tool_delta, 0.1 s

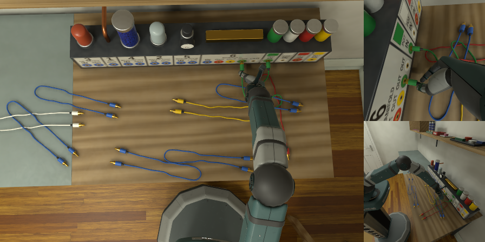R 241 1230 339, -47 61 64, 73 68 -11, 0, tips 15 36 124, 16 58 126, 6 44 74. Base. Camera 1276, 1 99 13, 100 -1 0

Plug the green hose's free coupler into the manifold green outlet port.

R501500501500500500499t500504500i501494500m500500500
